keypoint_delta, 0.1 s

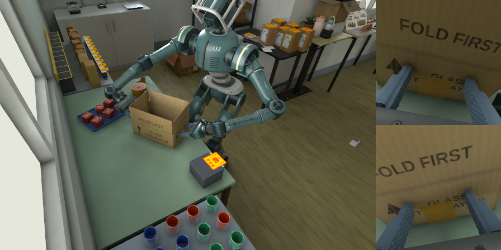R -274 809 1001, 79 46 -39, -44 0 -90, 70. L -6 809 872, -80 45 39, 44 -1 90, 70. Base. Camera 880, 1 66 75, 100 -1 0

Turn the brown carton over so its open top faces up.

R498495500495509502495509502 L486493508505511497505511497 B500500500
